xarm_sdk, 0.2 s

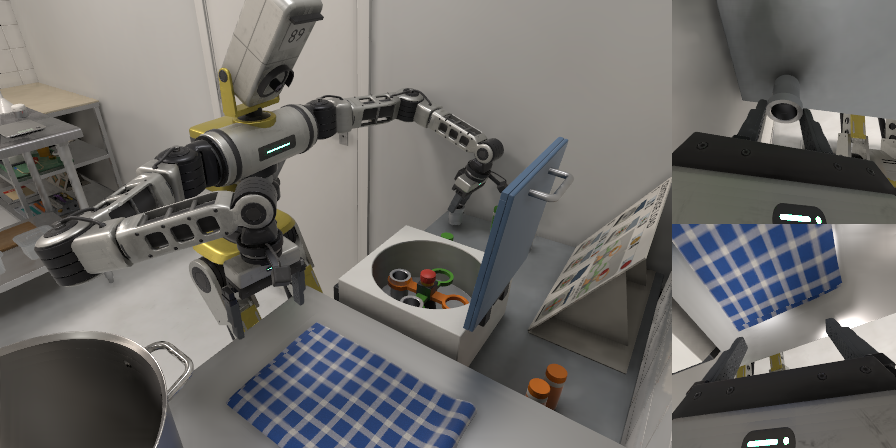R 390 -310 217, 0 0 -100, -17 -98 0, 110. L 366 482 72, -36 4 -93, -11 -99 0, 47. Base. Camera 837 -663 714, -55 66 -51, 78 63 -3
right.set_servo_cartesian([389.7, -310.3, 216.9, 179.8, 0.2, -10.0])
right.set_gripper_position(850)
left.set_servo_cartesian([366.4, 482.5, 71.7, 179.9, 20.9, -6.5])
left.set_gripper_position(362)
base.move(0.0, 0.0, 0.0)

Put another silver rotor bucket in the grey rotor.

right.set_servo_cartesian([389.6, -310.5, 216.9, 179.9, 0.2, -10.0])
left.set_servo_cartesian([376.5, 454.8, 97.5, 179.9, 21.0, -15.1])
left.set_gripper_position(285)
